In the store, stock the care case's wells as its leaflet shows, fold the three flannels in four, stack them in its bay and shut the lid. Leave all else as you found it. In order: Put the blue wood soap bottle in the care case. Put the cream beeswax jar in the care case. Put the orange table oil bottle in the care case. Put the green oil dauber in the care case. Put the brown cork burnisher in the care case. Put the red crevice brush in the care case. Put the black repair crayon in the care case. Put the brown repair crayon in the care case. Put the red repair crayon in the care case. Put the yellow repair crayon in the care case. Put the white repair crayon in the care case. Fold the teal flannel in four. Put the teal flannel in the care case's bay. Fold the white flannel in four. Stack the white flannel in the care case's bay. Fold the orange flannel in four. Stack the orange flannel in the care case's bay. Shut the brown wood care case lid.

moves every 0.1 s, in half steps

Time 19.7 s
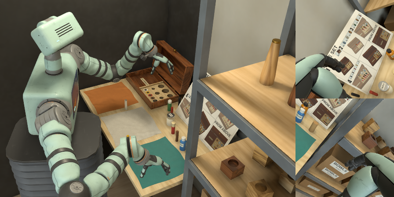C536 R509755477500600500597500523081t513490603i518589604m503590605e449701407 L519724616500600500400500493080t513510603i518411604m503411605e457738635

hold
hold
hold
hold
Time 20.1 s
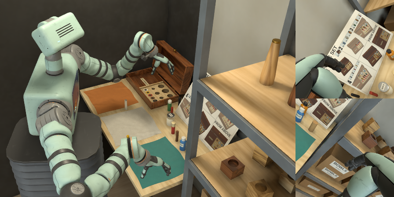C536 R509755476500600500597500524081t513490603i518589604m503590605e449701407 L520724615500600500400500493080t513510603i518411604m503411605e457738635

hold
E509499
E534495
E568490
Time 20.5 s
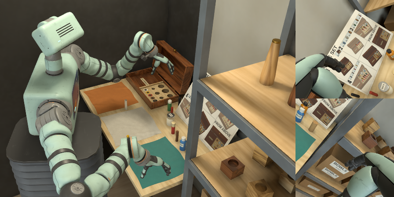C536 R509755477500600500597500524081t513490603i518589604m503590605e449701407 L520724615500600500400500493080t513510603i518411604m503411605e457738635

E599484
E619481
E622481
E608483
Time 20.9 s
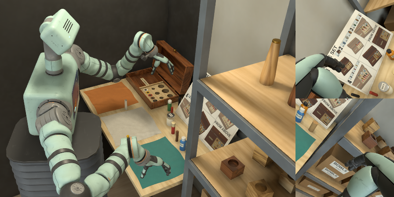C536 R509755477500600500597500524081t513490603i518589604m503590605e449701407 L520724615500600500400500493080t513510603i518411604m503411605e457738635

E578488
hold
hold
hold
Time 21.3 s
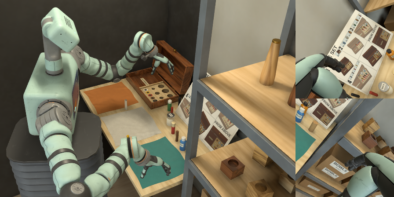C536 R509755477500600500597500524081t513490603i518589604m503590605e449701407 L520724615500600500400500493080t513510603i518411604m503411605e457738635

hold
hold
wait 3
L499500504506504500500
L502504507518510498500
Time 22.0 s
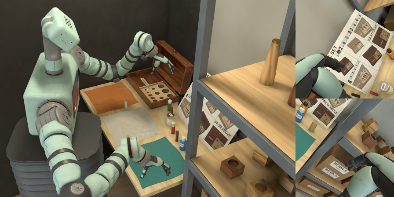C536 R509755477500600500597500524081t513490603i518589604m503590605e449701407 L520724616500600502400500495080t513510603i518411604m503411605e457738635

L504508512530518498500
L507512517543526498500
L509512522558534497500e492508499
L513510523570542499500e491510497
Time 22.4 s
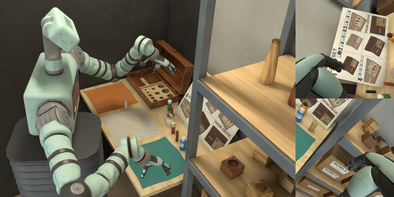C536 R509755477500600500597500524081t513490603i518589604m503590605e449701407 L522727620505594534401500514080t513510603i518411604m503411605e455739636

L518508523582548501500e487510500
L520502522596554503500e484510503
L521494512609562508500e482512504
L524484498621566510500e479512506
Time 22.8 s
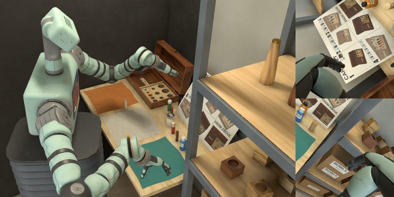C536 R509755477500600500597500524081t513490603i518589604m503590605e449701407 L528726626528550582415474545080t513510603i518411604m503411605e452741637

L527470482637566508500e478512509
L529444465649558502500e478506514
L526412456647544483500e481496519
L516382448636530460500e484484528
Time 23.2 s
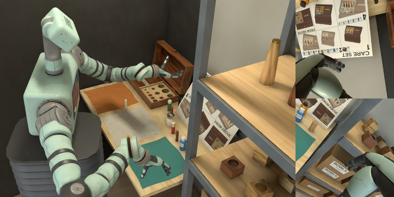C536 R509755476500600500597500524081t513490603i518589604m503590605e449701407 L535711619562459567431431522080t513510603i518411604m503411605e447741640

L497372434625526443500e490474535
L479384406622528438500e491466539
L465422378627530442500e491462539
L457476361634532453500e491460539
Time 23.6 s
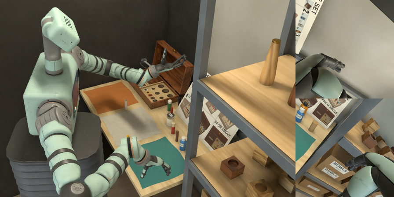C536 R509755477500600500597500524081t513490603i518589604m503590605e449701407 L532687595537408485407465485080t513510603i518411604m503410605e446735647

L455540358639532463500e489458539
L462600377644528473500e490454537
L473648413643520483500e493454533
L485670451636514491500e502458524
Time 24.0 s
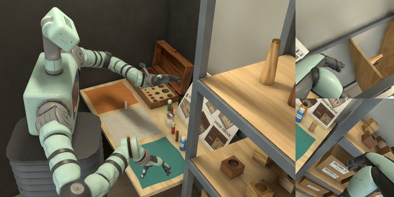C536 R509755477500600500597500524081t513490603i518589604m503590605e449701407 L523709566510468406401503488080t513510603i518411604m503410605e443727654

L501658473624512496500e520464509
L512626477606514500500e541474491
L520600477592512502500e557482475
L520578477582514501500e560486466
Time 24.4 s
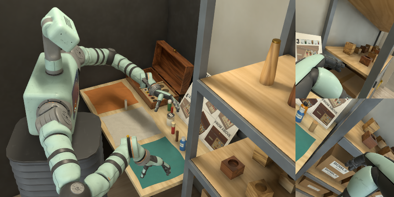C536 R509755477500600500597500524081t513490603i518589604m503590605e449701407 L525742560501547412400508504080t513510603i518411604m503410605e451722653

L520560486578512499500e560488461
L518546498573512497500e555486462
L516536508567510495500e550484464
L516524514563508496500e546484465
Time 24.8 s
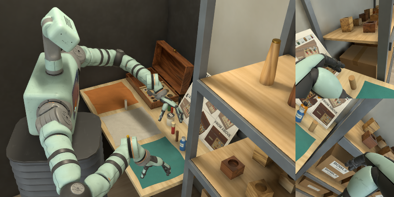C536 R509755476500600500597500524081t513490603i518589604m503590605e449701407 L529756560496586450401504516080t513510603i518411604m503410605e462719645

L518514517556506496500e541484467
L515504518549506493500e536484470
L513498517542504493500e527486476
L511494517534502495500e522488478
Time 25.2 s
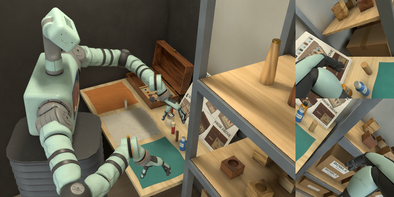C536 R509755476500600500597500524081t513490603i518589604m503590605e449701407 L533758565498599486402501521080t513510603i518411604m503410605e470716639

L509494511525502496500e517490482
L506494508518502498500e513494487
L501494504511502499500
hold
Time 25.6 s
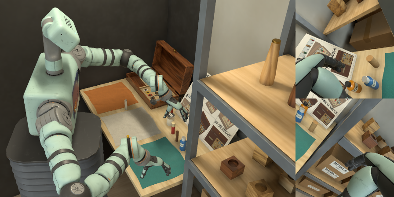C536 R509755476500600500597500524081t513490603i518589604m503590605e449701407 L535758567500600500403500523080t513510603i518411604m503410605e472714636

hold
L497498501
hold
hold
L497496503
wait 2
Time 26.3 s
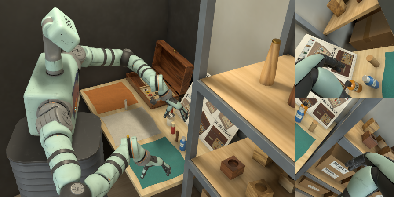C536 R509755476500600500597500524081t513490603i518589604m503590605e449701407 L535758567500600500403500523080t513510603i518411604m503410605e472714636

Lm500501500
L505504498500496500500t500494501i500506501m500506500
L513514494500492500500t500489501i500511501m500512500
L520522492499488497500t500488501i500512501m500512500
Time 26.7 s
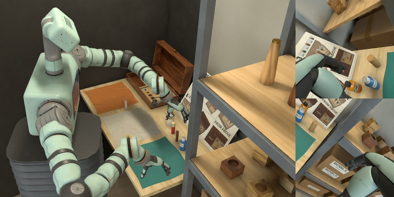C536 R509755476500600500597500524081t513490603i518589604m503590605e449701407 L537760566500600500402500519071t513503605i518419606m503418605e473715634

L524528491499486497500t500488500i500511500m500512500
L529530491500484500500t500489500i500511500m500512500
L529532489500484500500t500496500i500502500m500502500
L527536490501486498500t501481498i500512499m500507499
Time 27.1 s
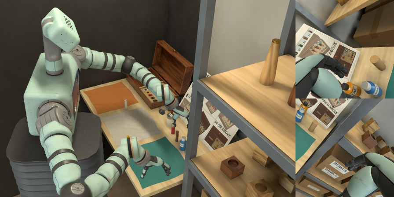C536 R509755476500600500597500524081t513490603i518589604m503590605e449701407 L544768564500600500400500507051t513492605i518429606m504429605e476719627

L522538491501488498500t500496500i500503500m500504500
L513536494499492497500i500504500
L505532498499496497500
L502524501
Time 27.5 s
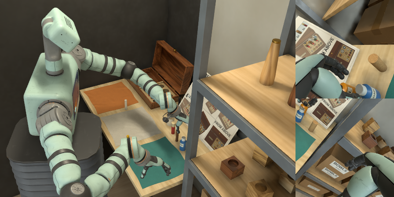C536 R509755476500600500597500524081t513490603i518589604m503590605e449701407 L547776562500600500400500502041t513488605i518434606m504433605e476724621

L499518502500500500500
L497510501
hold
hold
hold
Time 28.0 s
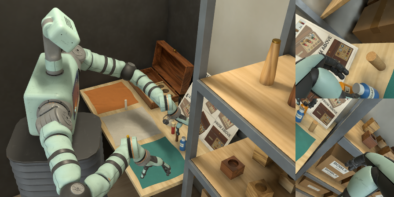C536 R509755476500600500597500524081t513490603i518589604m503590605e449701407 L547778562500600500400500502042t513488605i518434606m504433605e476725621

L497502503
L497508503
L499514502
L499518502
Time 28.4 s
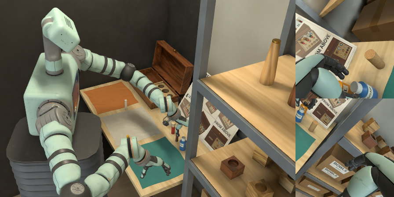C536 R509755476500600500597500524081t513490603i518589604m503590605e449701407 L547781563500600500400500502042t513488605i518434606m504433605e475726620

L497520501
L497520503
L497514503
L497508503
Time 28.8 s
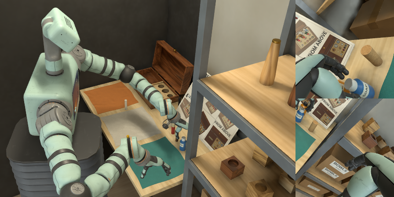C536 R509755476500600500597500524081t513490603i518589604m503590605e449701407 L547786563500600500400500502042t513488605i518434606m504433605e475728619

L499502502
hold
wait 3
Lt500498500i500503500m500503500
Lt500496500i500505500m500505500
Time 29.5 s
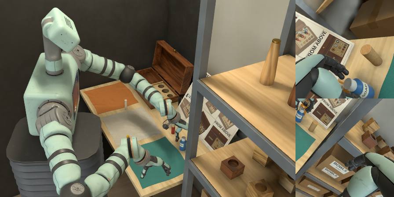C536 R509755476500600500597500524081t513490603i518589604m503590605e449701407 L547786563500600500400500502041t513488605i518434606m504434605e474728619

Li500506500m500505500
Lt500496500i500506500m500505500
Lt500496500i500506500m500505500
Lt500496500i500506500m500505500
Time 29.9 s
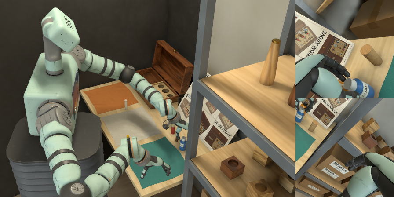C536 R509755476500600500597500524081t513490603i518589604m503590605e449701407 L547786563500600500400500502030t513484605i518441606m504440605e474728619

Lt500496500i500506500m500505500
Lt500495500i500506500m500505500
Lt500495500i500506500m500505500
Lt500495500i500506500m500505500
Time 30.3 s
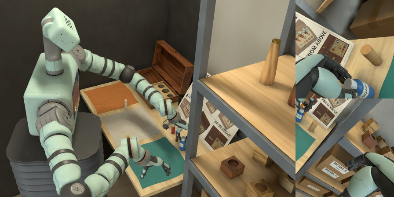C536 R509755476500600500597500524081t513490603i518589604m503590605e449701407 L547786563500600500400500502019t513479605i518448606m504446605e474728619

Lt499500500i500502500m500505500
Li500501499m500505500
Lm500505500
hold
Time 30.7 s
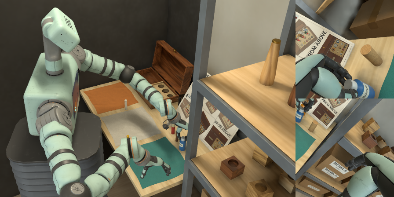C536 R509755476500600500597500524081t513490603i518589604m503590605e449701407 L547786563500600500400500502017t512480605i518449606m504451606e474728619

Lt501492498i500506499m500501499
Lt501487497i500508498m500501498
hold
Lm500502499
